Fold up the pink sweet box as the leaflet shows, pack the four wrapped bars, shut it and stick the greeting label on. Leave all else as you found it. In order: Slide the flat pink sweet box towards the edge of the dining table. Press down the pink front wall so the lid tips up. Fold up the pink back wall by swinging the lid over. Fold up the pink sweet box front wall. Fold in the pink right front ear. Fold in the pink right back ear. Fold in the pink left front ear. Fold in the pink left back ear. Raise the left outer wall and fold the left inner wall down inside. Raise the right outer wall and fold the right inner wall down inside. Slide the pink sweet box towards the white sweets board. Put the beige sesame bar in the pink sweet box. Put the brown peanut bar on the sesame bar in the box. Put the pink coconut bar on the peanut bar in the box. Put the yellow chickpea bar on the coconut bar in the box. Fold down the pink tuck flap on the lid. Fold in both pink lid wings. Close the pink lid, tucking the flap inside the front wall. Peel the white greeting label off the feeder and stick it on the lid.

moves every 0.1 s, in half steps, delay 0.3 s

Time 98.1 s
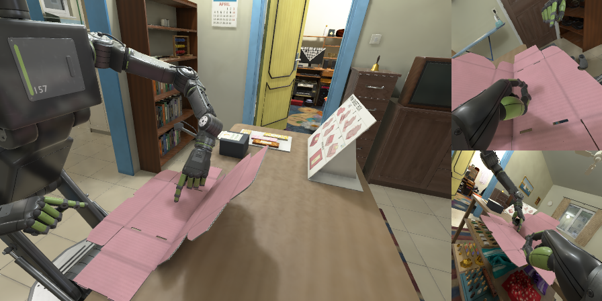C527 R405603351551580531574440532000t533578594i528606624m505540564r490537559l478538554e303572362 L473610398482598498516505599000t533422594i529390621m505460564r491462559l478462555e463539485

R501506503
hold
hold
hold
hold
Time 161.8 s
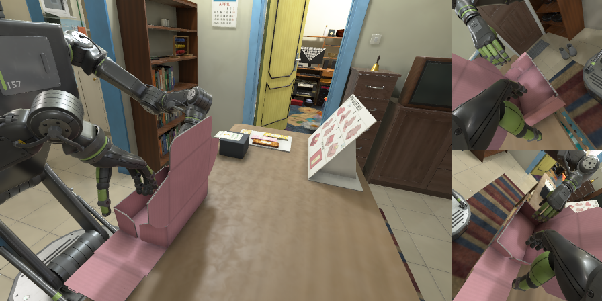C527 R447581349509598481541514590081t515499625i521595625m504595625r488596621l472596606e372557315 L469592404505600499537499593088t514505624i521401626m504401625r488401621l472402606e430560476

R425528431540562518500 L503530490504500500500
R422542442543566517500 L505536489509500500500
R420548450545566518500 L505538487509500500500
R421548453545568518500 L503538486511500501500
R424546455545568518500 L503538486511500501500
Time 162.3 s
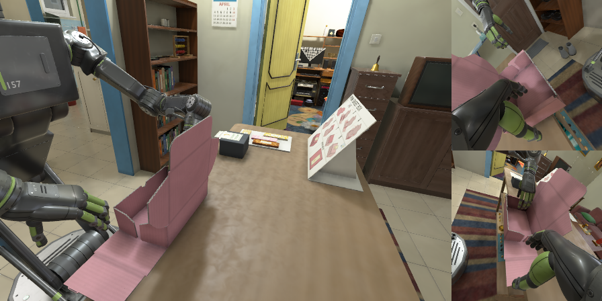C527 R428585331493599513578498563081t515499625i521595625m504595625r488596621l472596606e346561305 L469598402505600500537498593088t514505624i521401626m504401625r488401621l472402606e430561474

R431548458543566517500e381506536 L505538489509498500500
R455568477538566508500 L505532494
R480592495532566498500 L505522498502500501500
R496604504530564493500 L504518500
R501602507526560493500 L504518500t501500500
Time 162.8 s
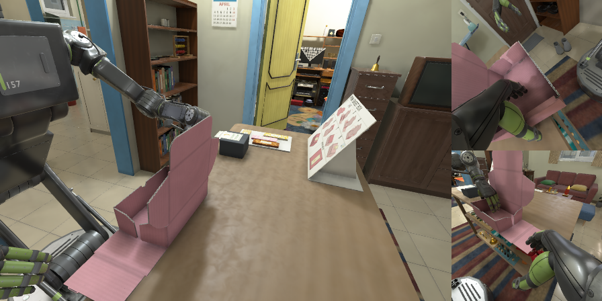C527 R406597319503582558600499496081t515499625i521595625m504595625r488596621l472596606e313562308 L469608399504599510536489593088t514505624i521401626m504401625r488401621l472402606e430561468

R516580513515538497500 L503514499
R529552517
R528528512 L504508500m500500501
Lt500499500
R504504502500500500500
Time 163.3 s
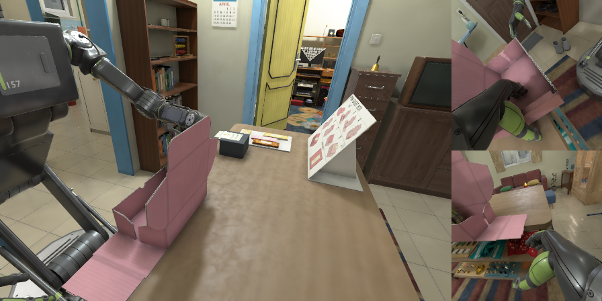C527 R407619321537567565587500451081t515499625i521595625m504595625r488596621l472596606e302577330 L469610399504599510537489592089t515505624i521401626m504401625r488401621l472402606e429562466

hold
hold
L504514502
L504518502
L504520502m499500501
L504522502t500501500m499499501
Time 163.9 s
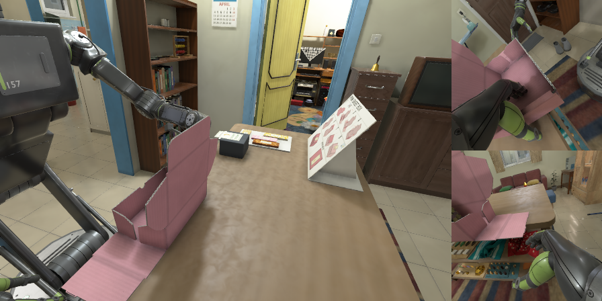C527 R410622322537567565587500451081t515499625i521595625m504595625r488596621l472596606e305579331 L469610399504599509537490593088t515504624i521401626m504401625r488401621l472402606e429562466

L504524504
L504524504
hold
Lt500499501m498498502
hold
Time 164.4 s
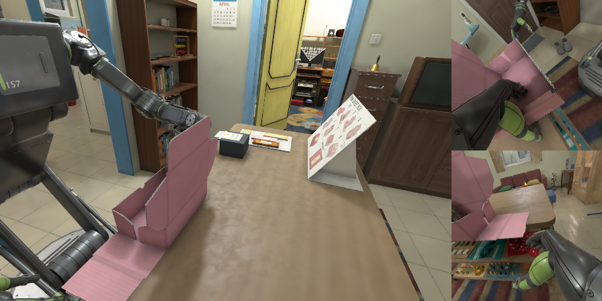C527 R409622322537567565587500451081t515499625i521595625m504595625r488596621l472596606e305579331 L469611398504600508537492593089t515506624i521401626m505403625r488401621l472402606e429562466

Lm498497502
R506502501 Li500499500m499500501r500503500l500501501
R519500516 L504526502t500493501i500502500m499503500r500506500l500503502
R535494533500498500500 Lt500486502i499506501m499505500
R536474543496496498500 Lt500480502i499510501m499507501
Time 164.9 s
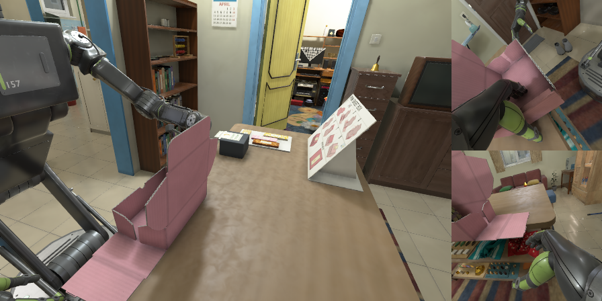C527 R410622322537567565587500451081t515499625i521595625m504595625r488596621l472596606e305579331 L469611398504600507537492593090t515507625i521401626m505402625r488401621l472402606e429562466

R532452548493492496500 L503524504t500487501i499508501m499506501
R531456554491490495500 Lt500496501i500505501m499504501
R533470559491490495500 Lt500504500i500502501m500502501
R531482558491492495500 Lt500506500i500500501m500501501
R531484549487490498500i501500500 Lt500505499i500499500m500501501
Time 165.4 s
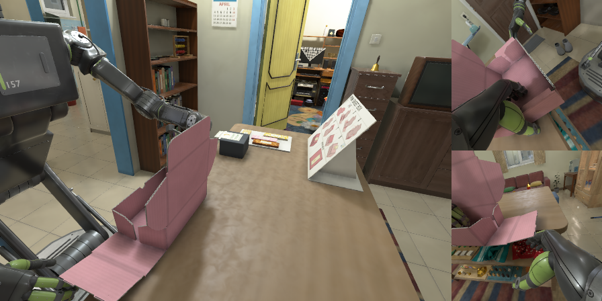C527 R416616330536568564589498454081t515499625i521595625m504595625r488596621l472596606e307580331 L469611398503600506537493593075t516493626i521403626m504404624r488407621l473407608e429562466

R535474533474482498500 Lt500504499
R537464519462472499500 Lt500498501i500501500
R537468515461470498500
R537478516462472499500 Lt500497500m500502500r500501500l500499500
R536482518465474498500 Lt500493501i500503500
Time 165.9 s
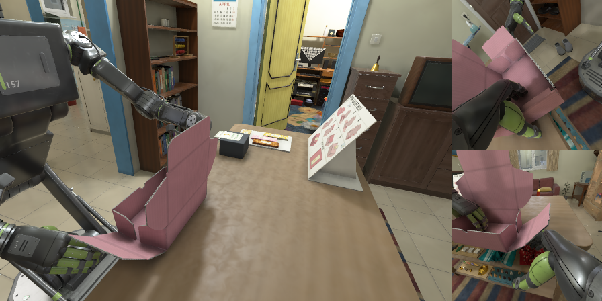C527 R423608344531575558593489464081t515499625i521595625m504595625r488596621l472596606e313582332 L469611398503600506537493593083t515502625i521404626m504404625r488407621l473407608e429562466

R535480515467474499500 Lt500488501i500506501m499505501
R529466513474480498500 Lt500491501
R522452509483486498500 Lt499497500i500503500m500503500
R519446507489488499500i501503500 Lt499502500i500501500m500502501
R521448508488484501500e532486480 Lt499505500
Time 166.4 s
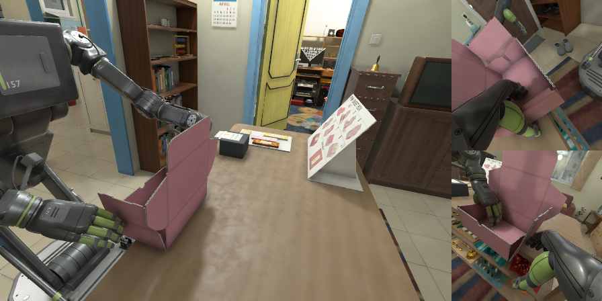C527 R431602347520591536598480495080t515499625i521593625m504595625r488596621l472596606e327579324 L469611398503600506537493593079t516498626i521404626m504404625r488408621l473406608e429562466

R530466520479468498500i502504500 Lt500505499i500499500m500501501
R541486530467454494500 Lt500502499
R537506525469452495500 Lt500498500i500501500
R529520519476456499500i502505499 Lt500499500i500499500
R524526514479458501500 Li499500500r500501500l500501501
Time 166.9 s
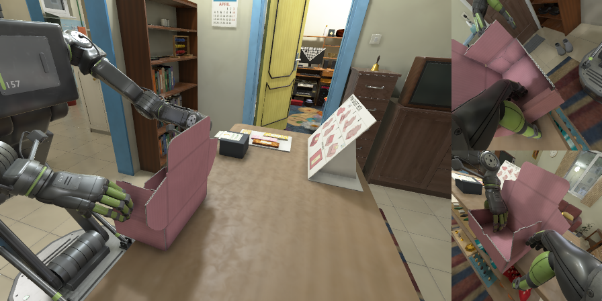C527 R437589350517596524597479516080t515499625i520593626m504595625r488596621l472596606e339575318 L469611399503600506537493593084t515503626i521403626m505404625r488408621l473406608e429562466

R523524512482462500500 Lt500501500i500499500
R515516505488476501500
hold
Ri501500500
Ri501499500
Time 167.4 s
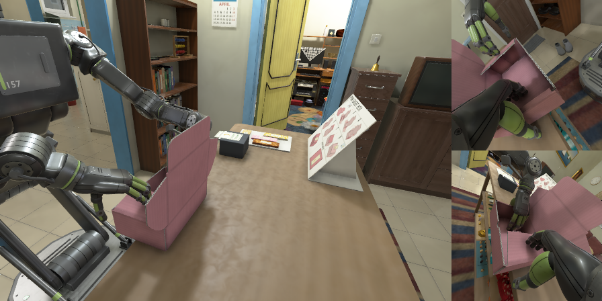C527 R444592354513599507581485556082t515499625i522597625m504595625r488596621l472596606e352570316 L469611398503600506537493593083t515502625i521404626m505405625r488409621l473408608e429562466

R504508500500498500500t500504499i500493500m500494500r500494500l501498501 Lt499500500
R511518501498480499500t500510500i499486501m500488500r500488500l501493503
R519528503496460500500t500511500i499486501m500488500r500488500l501492503
R523532503493450501500t500512500i500487500m500488500r500488500l500489502
R522532505493452501500t500510500i500489500m501488500r500488500l500488500
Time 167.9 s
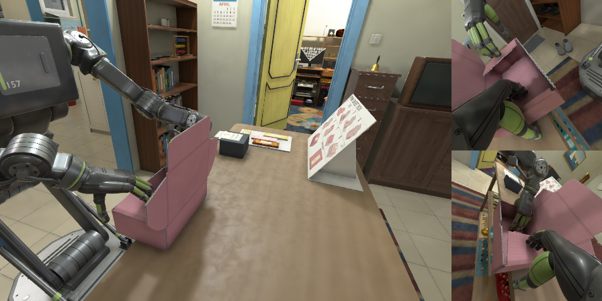C527 R444592354513599505579486560080t515500625i522597625m504594625r488594621l472596607e354570316 L469611398503600506537493593084t515504625i521404626m505405625r488409621l473409609e429562466

R517526502495466502500t500510500i500494500m501495500r500495500l500490499
R512520499495482502500t500502500i500495500m500495500r500496500l500498499
R506520496495490502500t500503500i500496500m500501501l500497500
R506520496495492502500i500498500m500500501r500495500l500495500
R508520497495492502500t500506499i500497499m500500501l500494500
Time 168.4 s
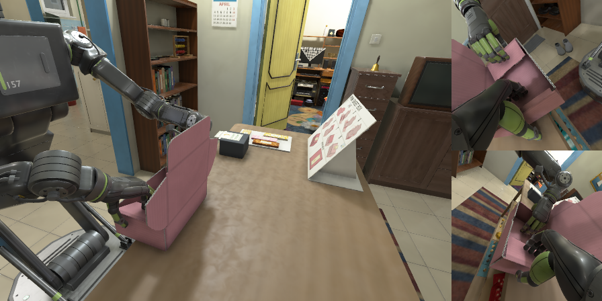C527 R448598356512599506553489584047t515515625i521577626m504576625r488576621l473580609e363567318 L469611398503600506537493593085t515504625i521404626m505405625r488409621l473409609e429562466

R508520497495492502500m500499500
R509520496494492504500t500506499i500496499m500496499r500496500l500496500
R508518497494492504500i500497500
R506518496492494503500t500505499
R504520496491496504500t500506499i500498500l500499500
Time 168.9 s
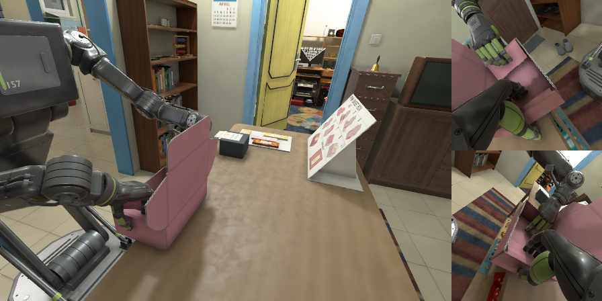C527 R449602356510599502543493590038t515521624i521572625m504575625r488571621l473573609e366566319 L469611398503600506537493593085t515504625i521404626m505405625r488409621l473409609e429562466

R504522496489498504500t500507499i500497500m500498500l500499500
R504520496489498504500t501505500
R504520496488498505500t500502500i500498500l500499500
R504520496488498505500t500499500i500499500l500499500
R504522496490498506500i500500501m500501500
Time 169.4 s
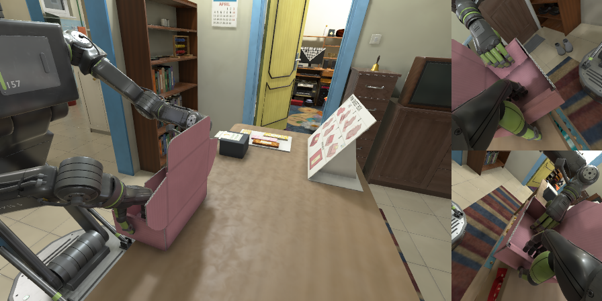C527 R449606355507600496538501592032t515524624i521570625m504571624r488568621l473569609e369565320 L469611398503600506537493593085t515504625i521404626m505405625r488409621l473409609e429562466

R504520493489496508500t500498500
Rt500496501i500503500m500503501r500506500l500507500
Ri500503500r500507500
hold
R504506497i500501500r500501500
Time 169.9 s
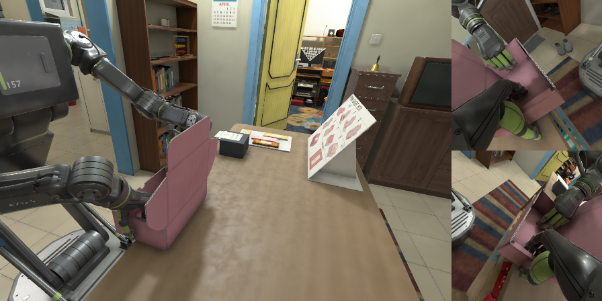C527 R449610354503599486535512593032t515524624i521571626m504571625r488568621l472568609e373564322 L469611398503600506537493593085t515504625i521404626m505405625r488409621l473409609e429562466

hold
R504504497
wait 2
Ri499499500m500499500
R505504498
Ri500498499
hold
Ri500498499m500498499
Rt500503500i500500499r500498500l500497500
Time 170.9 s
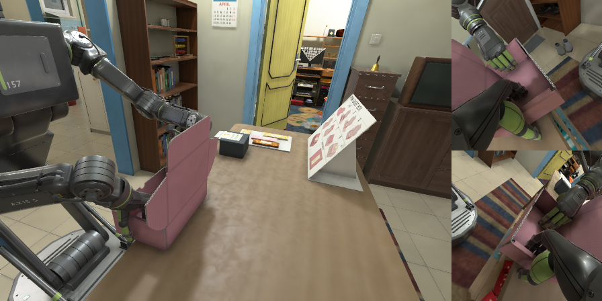C527 R449610353502599485534513593039t515520625i520574626m504574626r488574621l472575609e373564322 L469611398503600506537493593085t515504625i521404626m505405625r488409621l473409609e429562466

R504504496t500506500i500501501m500499500r500495500l500495500
R503504495499500502500i500502501l500495500
R503504495t500505500m499500500r500495500l500495500
R503504495t500505500m500499500r500501500l500495500
R504506493t500505500m500499500l500495500
Rt500505500l500495500
R504506493t500504500r500499500l500495500
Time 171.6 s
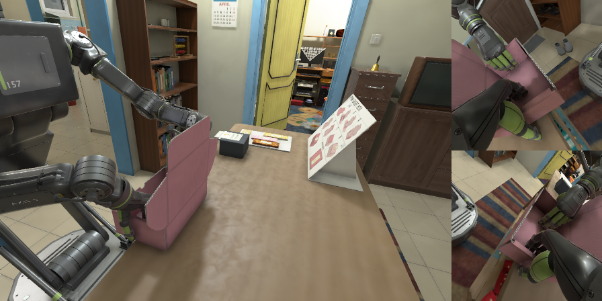C527 R449610353502599485534514593034t515526625i521576626m504574626r488571622l472570609e373563322 L469611398503600506537493593085t515504625i521404626m505405625r488409621l473409609e429562466

R502506492t500505500l500497500
R502506492500500500500t500508497i500495499m500496499r500498499l501507500
R502506492501500498500t502520492i500488498m500492498r500496499
R502504492503500499500t503530486i500482496m500489497r500494499l501505500
R502502492504500500500i500482496m500488497l500502500
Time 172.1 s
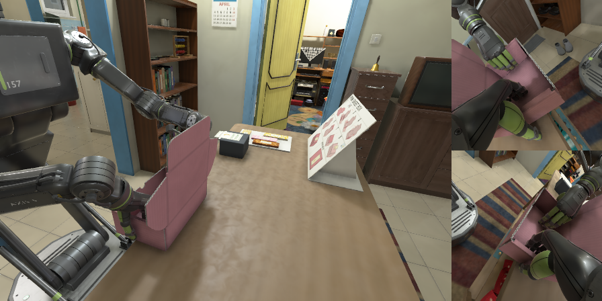C527 R449610353502599485534514593028t515532625i521576626m504575626r488572622l472564609e373563321 L469611398503600506537493593085t515504625i521404626m505405625r488409621l473409609e429562466

R504502493504500500500i499482495m501488496r500494499l500498500
R504500497505500498500t503525488i499484496m501490497r500494499l500499500
R504498500505500498500m500492497r500495499l500498500
R505496503505500498500t503521490i500489497r500497500
Rt503520490i500490497m500495499r500498500
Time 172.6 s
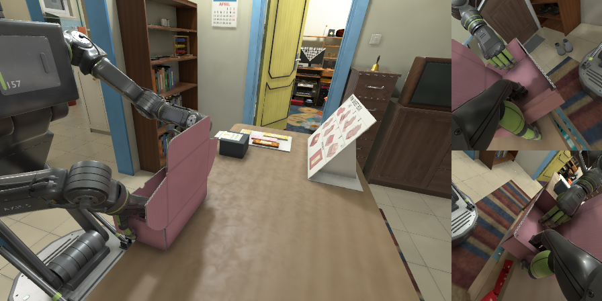C527 R448610351502599487534511594015t515540622i521570625m504570625r488569621l473571609e372564320 L469611398503600506537493593085t515504625i521404626m505405625r488409621l473409609e429562466

Rt503521490r500498500l500498500
Ri500489497m500494499r500497499
hold
Rt503522489i499488496m500494498r500496499l500498500
R505502503t503523489
R505508498
R504514497m500494498l500498500
R505522498r501496499
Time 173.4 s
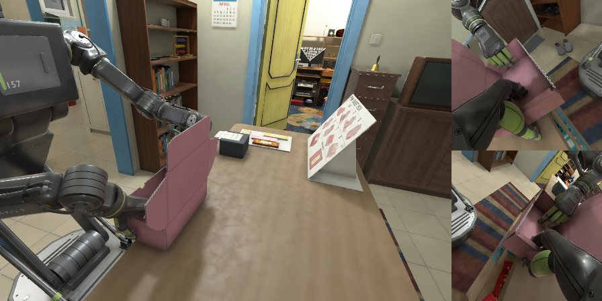C527 R448610350503599490534508594004t515544622i521563624m504564624r487564621l473567609e371564320 L469611398503600506537493593085t515504625i521404626m505405625r488409621l473409609e429562466

R505524498
R504524500l499499500 L501526503
R503524499
R503524499499502502500t504525487r500497499
hold
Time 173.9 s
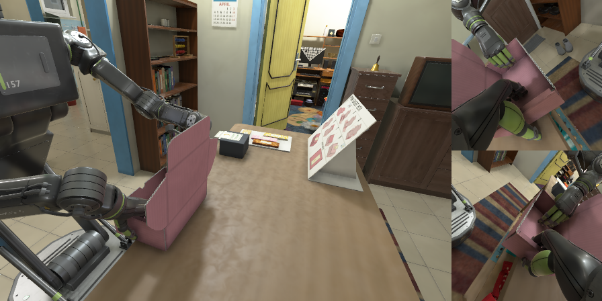C527 R448611350505599491534507594004t515545622i520563624m504563624r488563621l473564609e371564320 L469611398503600507537493593085t514504625i521404626m504405625r488409621l473409609e429562466

hold
R505510498499500502500t502517492i500492498m500496499r500498500l500501500
R504512500t500504499i500498500m500499500r500499500l500501500
R504512500t500498500i500501500m500501500r500501500l500502500
R504502500501502503500t500497500i500503500m500503500r500503500l500503500 L501526503
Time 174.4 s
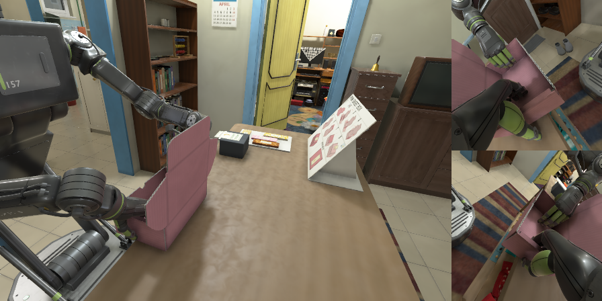C527 R448611350505599491534507594004t515545622i520563624m504563624r488563621l472564609e370564320 L469611398503600506537493593085t514504625i521404626m504405625r488409621l473409609e429562466

R508464502508502502500
R511424505514504498500r500501500
R508410502i500498500m500498500r500499500
R504420497504500502500t500503499i500495500m500496500
R506450483504500506500t500504499i500494500
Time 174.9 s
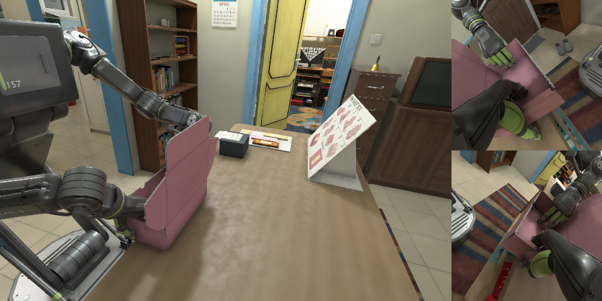C527 R448608351504600493534505594011t515540623i520566624m504566624r488566621l472567609e371564320 L469611398503600506537493593085t515504625i521404626m505405625r488409621l473409609e429562466

R506484470504500509500t500496500i500497500m500499500l500502500
R506508474503500508500t500491502i500501501m500501501r500501500
R505516489t500489502i500503501m500502501l500501500
Rt500492501i501504501
Rm500502500
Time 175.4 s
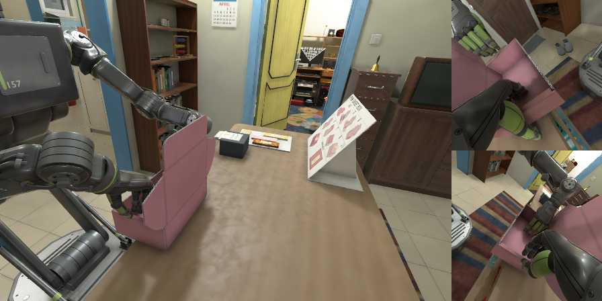C527 R449591349502600499536500593006t515541622i520561624m504563624r488565621l472567609e373558316 L469611398503600506537493593085t515504625i521404626m505405625r488409621l473409609e429562466

R505506498t500497500
hold
R505504498 L501522503t500497500
R505498498 L503498504506500501500t501486501i499505500m499504500
R504494502 L501474507502500501500t501473501i499512501m499508500
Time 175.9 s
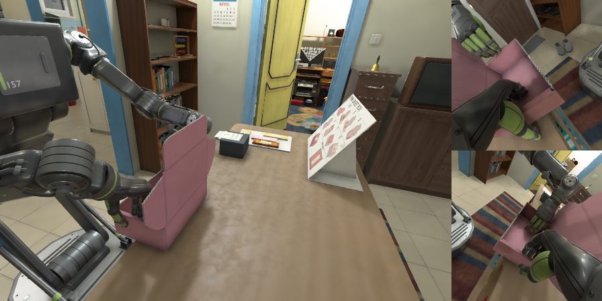C527 R449592347500600499536501593022t515529624i521565625m504566625r488566621l472569609e374558317 L469611398503600506537493593084t515504625i521404626m505405625r488409621l473409609e429562466

R500496518500500496500 L500470522492498498500t502466498i499518501m500511500r500501500l499499500
R496506534498500490500 L495488540486498497500t501472495i500516499m500510499r500504500l499502501
R497528528 L498500535490498497500t502473490i500522495m500519498r500510500l500508501
R502530510 Lt502477490i500523494m500523497r500521500l500520501
L505504498500500500500t501485493r500520500l500519500
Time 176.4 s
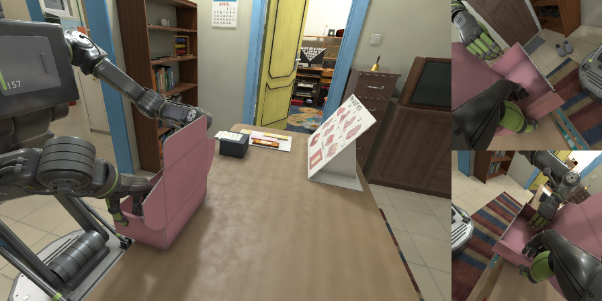C527 R449591348501600499536500593023t515528624i521565625m504566625r488566621l472569609e373558316 L469607400503600504536495593050t516479626i520416627m504413625r488409621l473409609e429563470

Lt501491497i500511498m500511499r500516500l500515499
Lt501489496i500512497m500507500r500510500l500509499
Lt501487495i500513497m501507499r500506500l500506500
R502510501 L504502500500500500500m501508498r500505500l500505500
R501522503498500499500 L504498500498500499500t500491497i500510498m500506499r500503499l500504500
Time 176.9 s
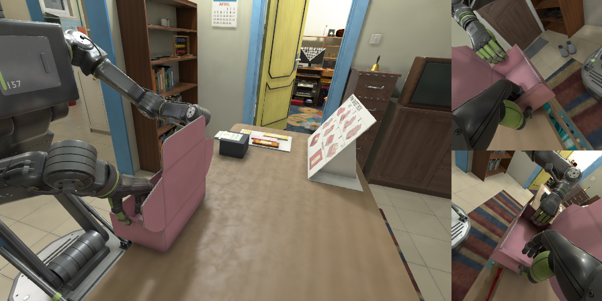C527 R449595351504600499536500593023t515528624i521565625m504566625r488566621l472569609e371561317 L468606404504600500536499593005t517456619i521436623m504436623r488433622l473431610e427565476

R501540503 L504496500t499496499i500507499m500505500
R503554499 L505496503498500499500t499501500i500503499m500503499
R503544499 Lt499504501i500501499m500502499r500501500
R503522499 Lt499505502m500501500r500499500
Li500500501m500502501r500499500l500503500
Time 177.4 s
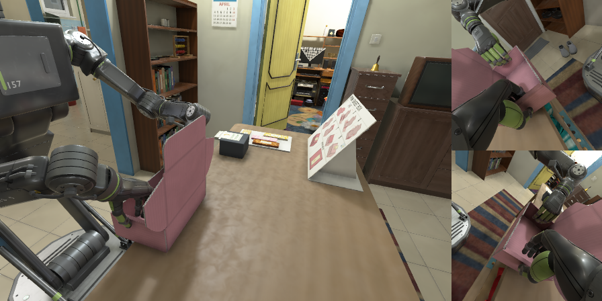C527 R448599352505600498536500593023t515528624i521565625m504566625r488566621l472569609e370562318 L468605404505600499536500593005t517458621i521438625m504438625r488438622l473439609e427565476

Lt499503501m500502500
Lt499504501i500498501m500497500r500497500l500493500
Lt499504501m500499500l500498500
Rt500504500i500495500m500496500r500496500l500495500 Lt500499500i500502499m500502499r500499500l500503500
Lt501492498i500506498m500505499
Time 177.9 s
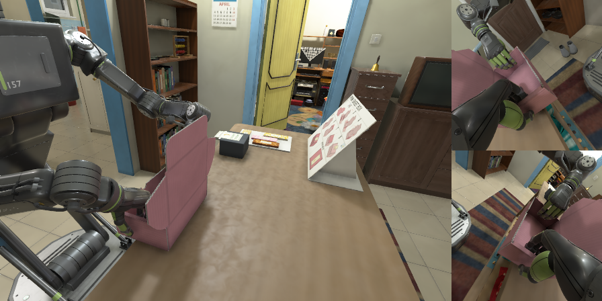C527 R448605352505600498536500593023t515528624i521565625m504566625r488566621l472569609e370564319 L469605405505600498536500593010t516464623i521439625m504440625r488438621l473441609e427565477

Rt500504500i500495500m500496500r500496500l500495500 Lt500497501i500504500m500505500r500504500l500505500
Rt500503500i500495500m500496500r500496500l500494500 Lt499502501m500501501r500504500l500505500
Rt500503500i500495500m500496500r500496500l500495500 Lt499500500i500498500m500499500r500507500l500499500
Rt500503500i500499500m500496500r500496500l500494500 Lt501492497i499501499m500500499
Rt500503500m500495500r500495500l500494500 Lt501486495i499505498m500503498
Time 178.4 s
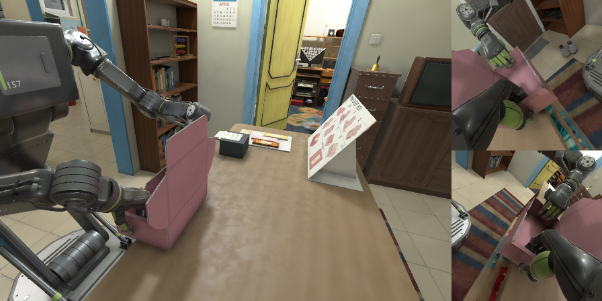C527 R448605352505600498536500593016t515531624i521561625m504563625r488562621l473564609e370564319 L469605405505600498536500593008t516464623i521441624m504441625r488436621l473442609e427565477

Rt500504500m500495500r500501500l500494500
Rt500503499i499497499m501500500r500499500l500499500 Lt501489496i500506498m500505498r500503499l500501500
Rt501510497i499493498m501500499r500499499l501498499 Li500506498r500504499
R504504497t501516494i499491497m501498498
Ri500492497m500496498r500498499l501497499 Lt501489496i500506498l500501500
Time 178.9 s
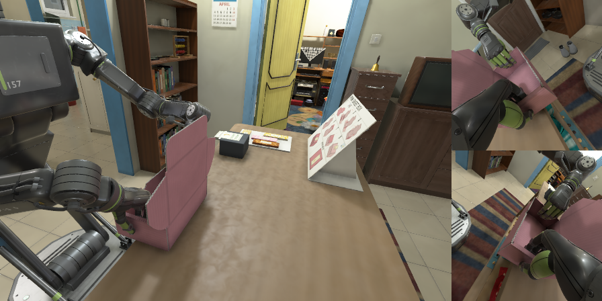C527 R448604352505600498535500594009t515534625i521559626m503557626r487558622l472556610e370564319 L469605405505600498536500593005t515462623i520441624m504441625r487442622l473442609e427565477

Rt501516494i500492497m500496498
Lr501504498l500502499
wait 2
B503506500
B509518500
B516531500
L512508508 B522542500
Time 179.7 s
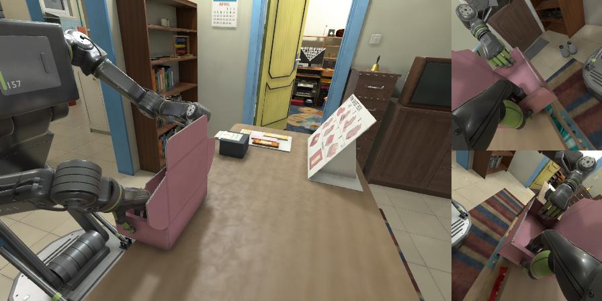C527 R448605352505600498535500594005t515536624i521556625m504557625r487557621l472557610e370564319 L469605405505600498536500593005t515462623i521442624m504442625r487443621l472444609e427565477

B526549499
B528553499
B527552499
B524547500
B520538500
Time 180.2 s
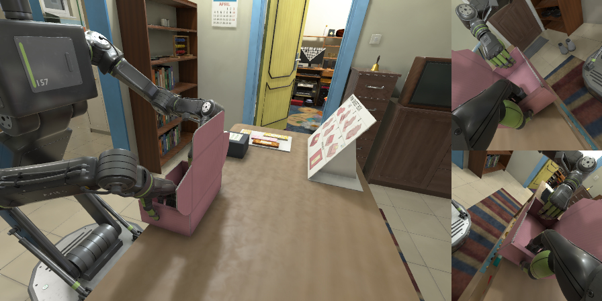C527 R462605366505600498535500594005t515536624i521556625m504557625r487557621l472557610e384564333 L483605418505600498536500593005t515462623i521442624m504442625r488443621l472444609e441564490

B515527500
B508514500
hold
hold
hold
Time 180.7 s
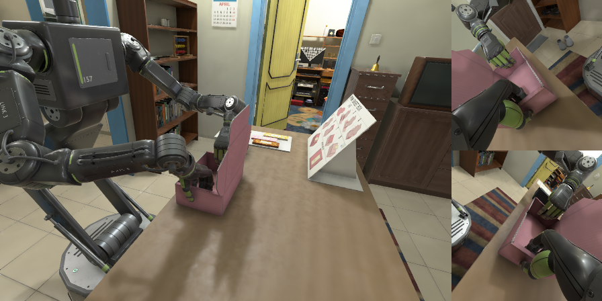C527 R481605384505600497535501594005t515536624i521556625m504557625r487557621l472557610e402564351 L501605436505600498536500593005t515462623i521442624m504442625r488443621l472444609e459565508

hold
hold
hold
Rt502515495l502497499
Lt500489496l501500500
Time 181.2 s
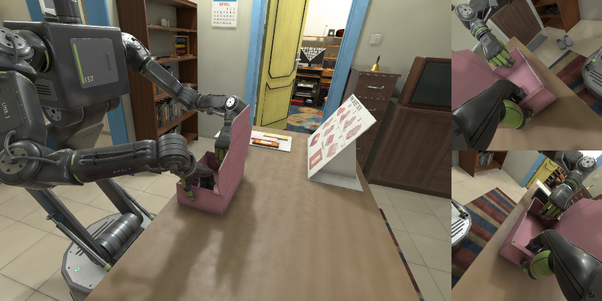C527 R481605384505600498535500594005t515536624i521556625m504557625r487557621l472557610e403564351 L501605436505600498536500593005t515462623i521442624m504442625r488443621l472444609e460565509

hold
R503502499500500500500t501514495m500497499 L503504499500500500500r500503499
Rt501507498i500496499m500498500r500499500l500499500 Lt500495498i500503499m500502499r500501499
Rt500499500i500501500m500501500r500501500l500501500 Lt500501500i500499500m500499500r500499500l499500500
Rt500498500i500502500m500502500r500503500l500503500 Lt500502500i500497500m500497500r500498500l499498500
R503504499t500496500i500504500m500504500r500504500l499505500 Lt500504500i500496500m500496500r500496500l500498500
Rt500489500i500512500m500511500r500509500l500511500 Lt500510500i500490500m500490500r500491500l500486500
Ri500512500r500510500l501509500 Lt500511501i500491501r500490500
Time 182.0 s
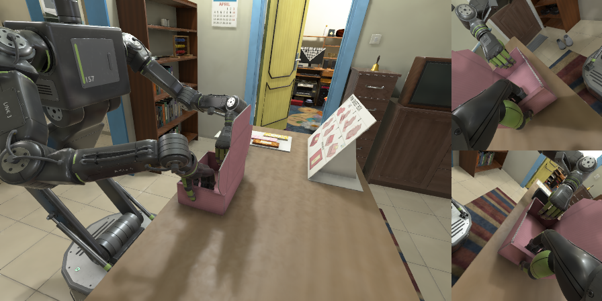C527 R481604384505600498535500594007t516535624i521556625m504557625r487558621l473557610e403564351 L502605437505600498537500593006t515463623i521441624m503442625r487442621l473443609e460565509

Ri500508500l501508499 Li500494501r500492500l500489500
Rm500503500l500505499 Lt500504501m500497501
hold
hold
R503484499 L503482499
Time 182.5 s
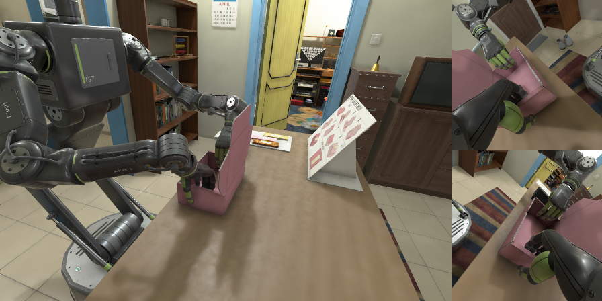C527 R481605384505600498535500594030t515524624i521569625m504569625r487569621l473569610e403564351 L502605437505600498536500593028t515474624i521431625m504431625r487431621l472429609e460565509

R503454499 L503452499
R503432499 L504432500
R503428499 L503430499
R482444473502508501500 L499444529497478501500
R451464433504520500500 L492464572495446502500
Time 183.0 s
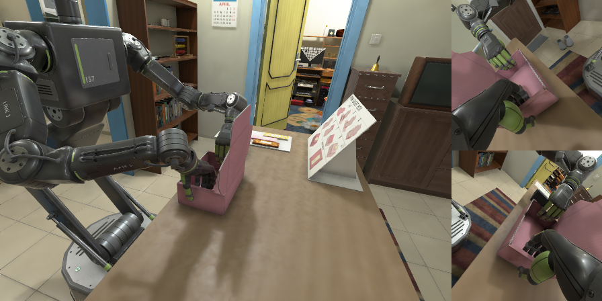C527 R481600384505600498535500594031t515523624i521570625m504570625r487570621l473572609e403563350 L502600437505600498536500593031t515476624i521430625m503430626r487430621l472428609e461563509

R429478406504528500500 L483478604495424502500
R423482400506530501500 L480482611493418501500
R424482399506530501500 L482482610493416501500
R426484398506530501500 L484482606492418503500e414508609
R426484398504530500500 L484482606492418503500e410502593
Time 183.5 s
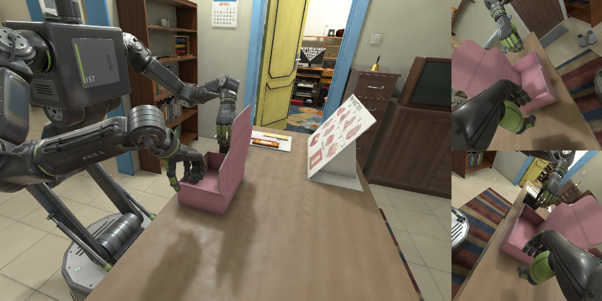C527 R472586372505600499547498588031t515523624i521570625m504570625r487570621l473572609e393559341 L499586450506600497504502600031t515476624i521430625m503430626r487430621l472427609e456565526

R425482399504528500500 L482484607494418504500e409496582
R424480399506528501500 L483482608495418502500e412494568
R425482399506530501500 L483482608495418502500e416498551
R448486426504522500500 L488488581495438502500e436500533
R481494466 L497498537499470502500
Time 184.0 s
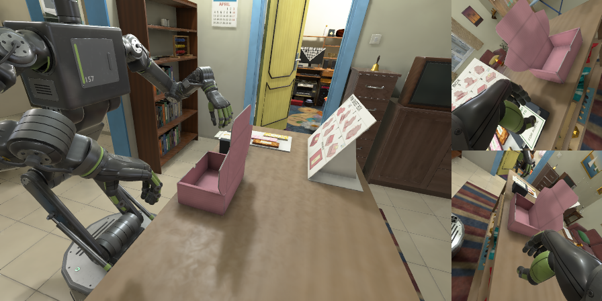C527 R451580345506600503569493572031t515523624i521570625m504570625r487570621l473572609e364550330 L494581479508600495433509574031t515476624i521430625m503430626r487430621l472427609e434567552

hold
L507504499
hold
hold
hold
